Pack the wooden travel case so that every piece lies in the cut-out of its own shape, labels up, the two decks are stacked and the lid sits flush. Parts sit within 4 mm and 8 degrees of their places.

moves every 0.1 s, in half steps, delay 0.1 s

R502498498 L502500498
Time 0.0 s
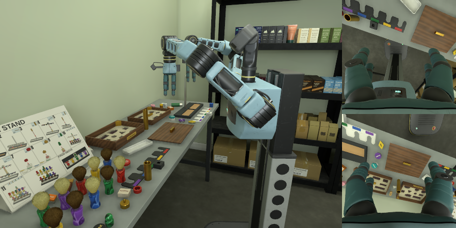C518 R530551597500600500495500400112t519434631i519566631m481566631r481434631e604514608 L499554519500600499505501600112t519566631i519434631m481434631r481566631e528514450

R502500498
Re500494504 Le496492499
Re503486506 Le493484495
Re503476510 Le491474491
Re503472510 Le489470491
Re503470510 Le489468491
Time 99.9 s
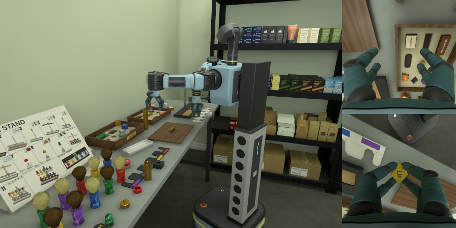C518 R542618622500600500507500400008t519489631i519513631m481513631r481487631e580537684 L471608633500600499411500546081t519549631i519451631m481451631r481549631e480549556

L553532584502554500500
L552530582502552500500
L550530581502550502500
L547528573502546502500
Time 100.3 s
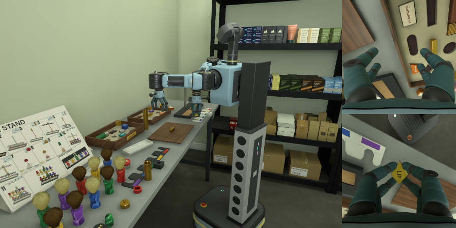C518 R542618622500600500507500400008t519489631i519513631m481513631r481487631e580537684 L479614648500600499430501572081t519549631i519451631m481451631r481549631e480551572

L540524560502538502500
L532516544502528500500
L520510528
L512504513500508500500
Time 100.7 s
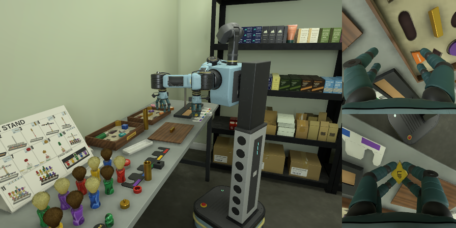C518 R542618622500600500507500400008t519489631i519513631m481513631r481487631e580537684 L484617656500600500443500582081t519549631i519451631m481451631r481549631e482552579

hold
hold
hold
hold
B507496500
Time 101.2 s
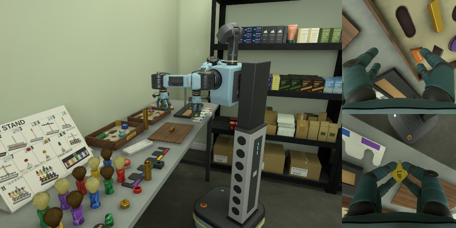C518 R542618622500600500507500400008t519489631i519513631m481513631r481487631e580537684 L485617657500600500445500584081t519549631i519451631m481451631r481549631e483553581

Ri501484492m501485493r501515493 B518490500
B531483501
B540478501
Rt499509496i501484493m501485493r501515493 B546475501
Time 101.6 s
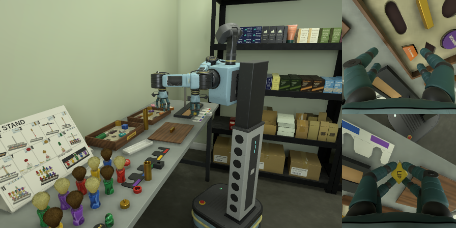C518 R540617631500600500508500400008t519489631i519513631m481513631r481487631e578537692 L482617665500600500445500584081t519549631i519451631m481451631r481549631e481553588

B547474500
B544475500
B537479501
B526486501
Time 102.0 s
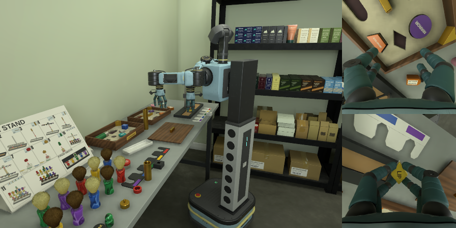C518 R534618655500600499508499400008t519489631i519513631m481513631r481487631e571537716 L476618689500600499445501584081t519549631i519451631m481451631r481549631e474552612

B514493500
hold
hold
hold
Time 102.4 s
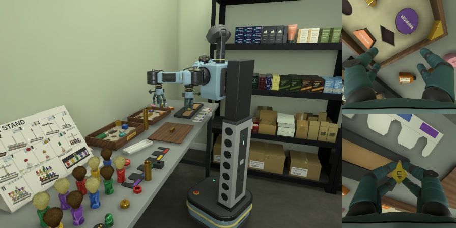C518 R533617658500600500508500400008t519489631i519513631m481513631r481487631e569537720 L475617692500600500445500584081t519549631i519451631m481451631r481549631e473552616

hold
L501502506
hold
hold
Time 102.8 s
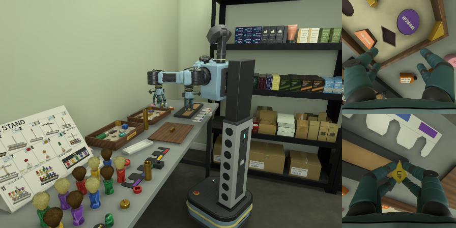C518 R533618658500600500508500400008t519489631i519513631m481513631r481487631e570537720 L475618692500600499445501584081t519549631i519451631m481451631r481549631e473553616

hold
hold
hold
hold
L514498514
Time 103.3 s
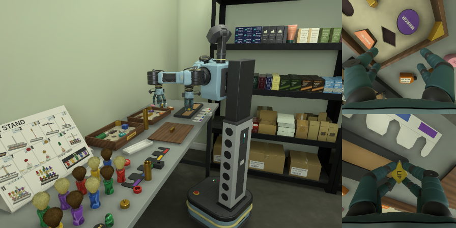C518 R533618658500600500508500400008t519489631i519513631m481513631r481487631e570537720 L475617692500600500445500584081t519549631i519451631m481451631r481549631e473553616

L530496529
L553494554
L572496576
L586502592
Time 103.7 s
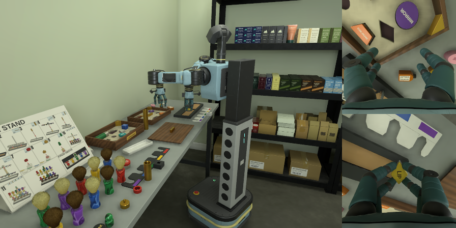C518 R533618658500600500508500400008t519489631i519513631m481513631r481487631e570537720 L478617696500600500445500583081t519549631i519451631m481451631r481549631e474553620

L593508601
L591514598
L586520590
L569526570
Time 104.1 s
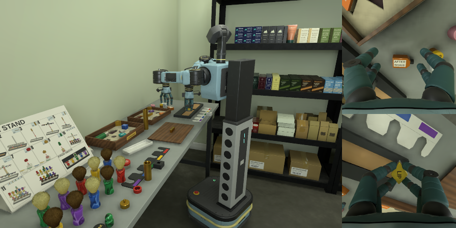C518 R533618658500600500508500400008t519489631i519513631m481513631r481487631e569537720 L492618712500600499445501584081t519549631i519451631m481451631r481549631e485555639

L551526552502498502500
L530520531
hold
L506504503502500500500
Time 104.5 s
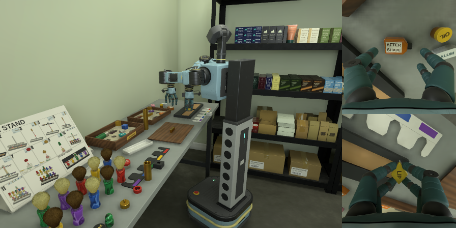C518 R533618658500600500508500400008t519489631i519513631m481513631r481487631e569537720 L500622721500600499444500583082t519549631i519451631m481451631r481549631e491557646

hold
hold
hold
L501510496
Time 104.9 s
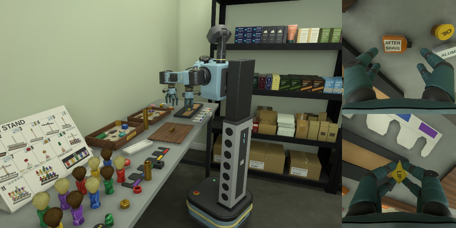C518 R533618658500600500508500400008t519489631i519513631m481513631r481487631e570537720 L500623721500600500444500583082t519549631i519451631m481451631r481549631e491557646

L501520494
L501530492500502500500
L501534492
L501532494
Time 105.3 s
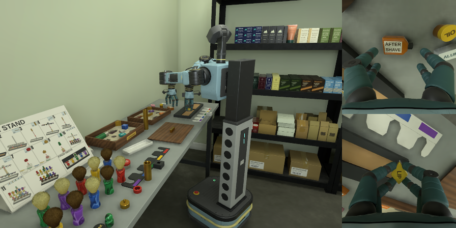C518 R533618658500600500508500400008t519489631i519513631m481513631r481487631e570537720 L500625721500600500445500583082t519549631i519451631m481451631r481549631e491558645

L501528496t500494500i500505500m500505500r500494500
L502522498t500489500i500511500m500511500r500489500
L502514500m500511500
L502508500t500497500i500505500m500505500r500494500
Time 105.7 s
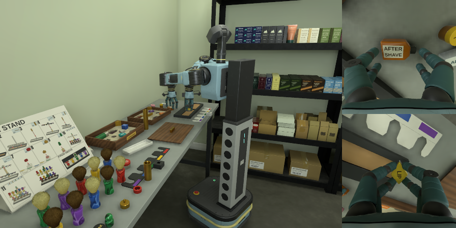C518 R533618658500600500508500400008t519489631i519513631m481513631r481487631e570537720 L500630720500600500445500584073t519544631i519455631m481454631r481545631e491560645

Lt500493499i500511499m500511499r500489499
L502502498t500489499i500517498m500516498r500484498
Li500517498r500485498
Lt500486499i500520498m500513498r500487498
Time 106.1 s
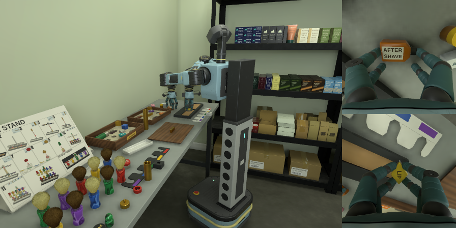C518 R533618658500600500508500400008t519489631i519513631m481513631r481487631e570537720 L500631720500600500445500584063t519539631i519460631m481469631r481530630e491561645

L502498498t500489500i500515499m500503500r500496500
L502482498t500491500i500512499m500497501r500503501
L502462498t500493500i500510499m500493501r500507501
L500430498t500494500i500508500m500492501r500508501
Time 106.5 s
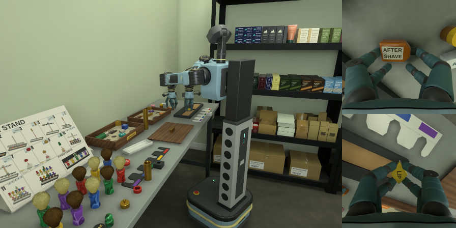C518 R533618658500600500508500400008t519489631i519513631m481513631r481487631e570537720 L500630720500600500445500584063t519539631i519460631m481474630r481524630e491560645

L495410495500502500500t500495500i500507500m500493501r500507501
L481408480500510500500t500496500i500507500m500494501r500505501
L463422464500520500500i500506500r500504501
L441442445500532500500t500497500m500497500r500503500
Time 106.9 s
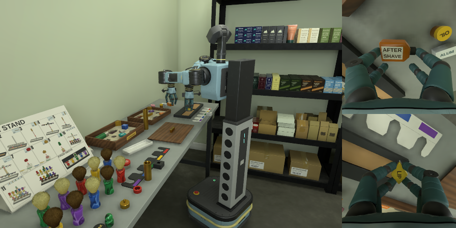C518 R533618658500600500508500400008t519489631i519513631m481513631r481487631e570537720 L499619719500600500446500584064t519539631i519459631m481467631r481531631e489555644

L423458429500542500500
L412468420500548500500i500505500m500498500r500502500
L409474414500550500500t500495500i500509500m500502500r500498500
L409478414498550500500t500492499i500514499m500507499r500493499
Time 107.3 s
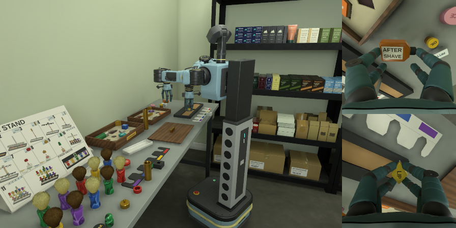C518 R533618658500600500508500400008t519489631i519513631m481513631r481487631e570537720 L487611708500600501467499594064t519539631i519459631m481465631r481534631e479551630

L407482415498550500500t500490499i500516499m500509499r500491499
L407486415498550500500t500491499i500514499m500506499r500494499
L407490415500550500500t500493500i500511499m500501500r500499500
L407494415500550500500t500495499i500509499m500496500r500503500
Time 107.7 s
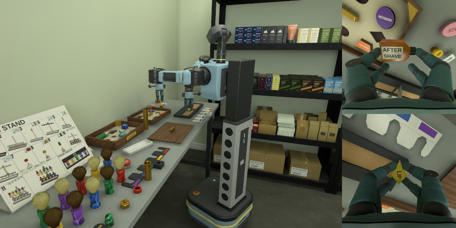C518 R533618658500600500508500400008t519489631i519513631m481513631r481487631e570537720 L474609697500600500490500599063t519538631i519459631m481471630r481527630e474550620

L407496415500550500500t500496500i500508500m500495501r500505501
L409500414500550502500i500507500m500495501r500505501
L409504414500550502500t500496500i500506500m500496501r500505501
L409508414500552502500t500496500m500497500e491498441
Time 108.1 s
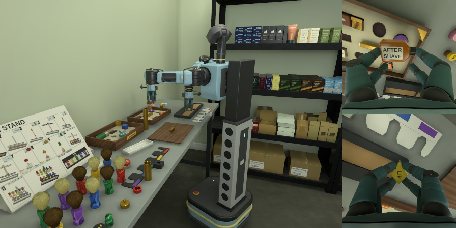C518 R533618658500600500508500400008t519489631i519513631m481513631r481487631e570537720 L459608684501600501517499599064t519539631i519459631m481468631r481531631e471550608

L409510414498550502500t500497500m500497500r500503500
L414512420498548502500i500505500
L420514425498544502500t500496500i500507500m500499500r500500499
L436512439500536500500t500493499i500511499m500505499r500495499
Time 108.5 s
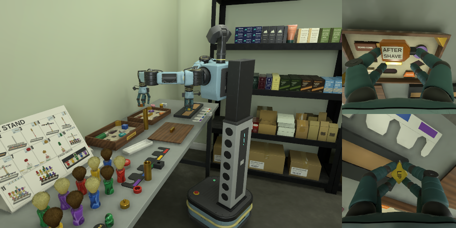C518 R533618658500600500508500400008t519489631i519513631m481513631r481487631e570537720 L443610669500600500545500589064t519539631i519459631m481464631r481534631e470550596

L452510453500528500500t500490499i500516498m500510499r500490499
L470504471r500491499
Lt500492500i500513499m500504500r500497500
Rt500508497i501485494m501484493r501516493 Lt500494499i500510499m500498500r500502500
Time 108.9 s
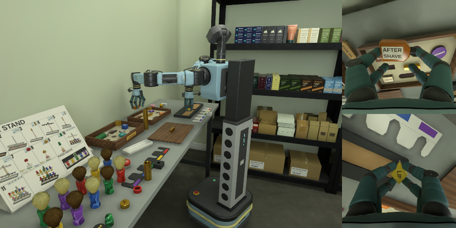C518 R533618658500600500508500400008t519489631i519513631m481513631r481487631e570537720 L435612662501600500557499582063t519538631i519459631m481471631r481527630e470551594

Lt500495500i500508500m500495501r500505501
Lt500496500i500507500m500494501r500506501
L504498500500500502500i500507500m500495500
Lt500496500i500506500m500496500r500504500
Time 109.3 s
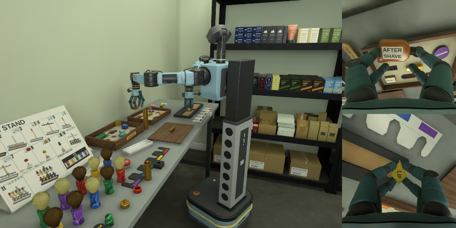C518 R533618658500600500508500400008t519489631i519513631m481513631r481487631e570537720 L435612661500600500558500581064t519539631i519459631m481468631r481531631e470551594

Lm500497500r500503500
Lt500497500
Li500505500m500498500r500502500 B500501500
Lt500495500i500508500m500501500r500499500 B498506504
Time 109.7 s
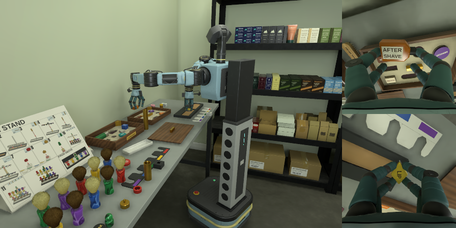C518 R533618658500600500508500400008t519489631i519513631m481513631r481487631e570537720 L435612661500600500558500581064t519539631i519459631m481465631r481534631e470551593

Lt500493499i500512499m500505499r500495499 B495517511
Lt500491499i500515499m500508499r500492499 B490529520
Li500513499m500506499r500494499 B487540527
Lt500494500i500511499m500501500r500499500 B484548533
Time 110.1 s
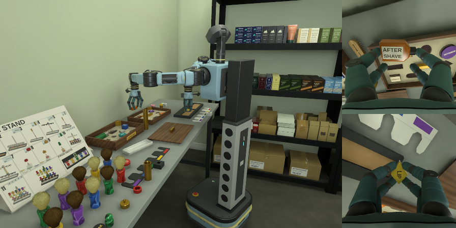C518 R528618649499600499511499401008t519489631i519513631m481513631r481487631e560537709 L430612649500600499555501583063t519538631i519459631m481470631r481529630e467551577

Lt500495500i500509500m500497501r500503501 B482554536
Lt500496500i500508500m500495501r500504501 B481556537
Li500507500r500504501 B481555536
Lt500496500i500506500m500496500r500504500 B483550534
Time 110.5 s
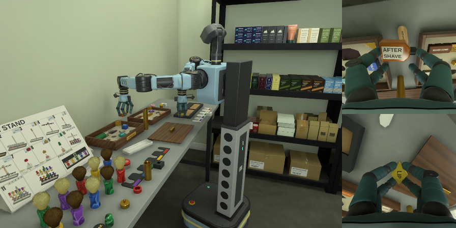C518 R516618624500600500520500402008t519489631i519513631m481513631r481487631e545537690 L419612615500600500547500588064t519539631i519459631m481469631r481530631e463551552

Lt500497500 B485543530
Li500506500 B489534523
B493523515
Lt500494500i500510500m500503500r500497500 B497511507
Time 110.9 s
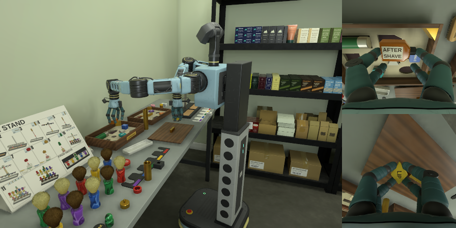C518 R508618599500600500529500404008t519489631i519513631m481513631r481487631e532537669 L412612582500600500540500592064t519539631i519459631m481465631r481534631e461551524

Lt500492499i500513499m500506499r500494499
Li500514499m500507499r500493499
Lt500493499i500511499m500503499r500497499
Lt500495500i500509499m500499500r500501500
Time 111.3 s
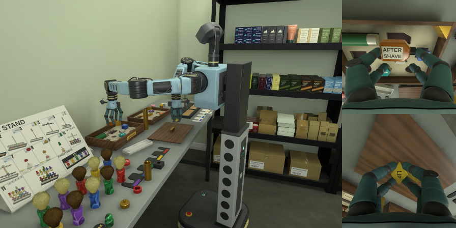C518 R507618597500600499530500405008t519489631i519513631m481513631r481487631e530537666 L411612578500600500538500592063t519538631i519459632m481469631r481530630e461551520

Lt500496500i500508500m500496501r500504501
Li500507500m500495501r500504501
Lt500496500i500506500r500504501
Lm500497500r500503500
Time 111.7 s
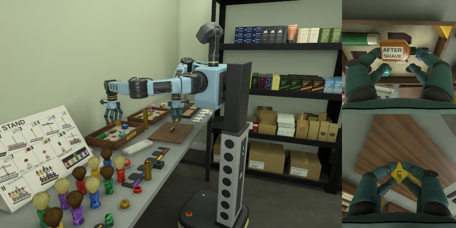C518 R507618596500600500530500405008t519489631i519513631m481513631r481487631e529537665 L411612577500600500538500592064t519539631i519459631m481467631r481531631e461551519

Lt500497500
Li500505500m500498500r500502500
Rt499508497i501485493m501484493r501516492 Lt500495500i500509500m500501500r500499500
Lt500493500i500512499m500505500r500495500
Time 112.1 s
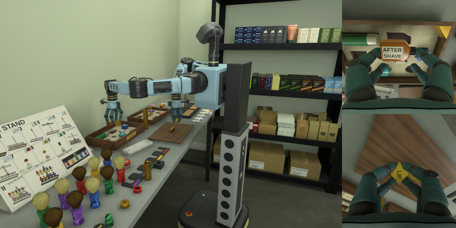C518 R507618596500600500530500405008t519489631i519513631m481513631r481487631e529537665 L411612578500600500538500592064t519539631i519459631m481465631r481534631e461551519

Lt500491499i500515498m500508499r500492499
R501498508500498500500 L502504502t500492499i500513499m500506499r500494499
R495494523500494500500 L502518502t500493499i500510499m500501499r500499499
R484488546500488500500 L502532502t500495499i500508499m500497500r500503500
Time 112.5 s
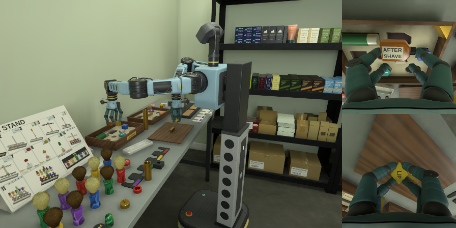C518 R507618596500600500530500405008t519489631i519513631m481513631r481487630e529537665 L411612578500600500538500592063t519539631i519460631m481470631r481528630e461551519

R471480574500480500500 L500544502t500495500i500507500m500495501r500505501
R462476599500472500500 L500550504t500496500i500507500
R456474616500468500500 L500552504i500506500m500496501r500504501
R453476625500466500500 L502550502t500497500m500497500
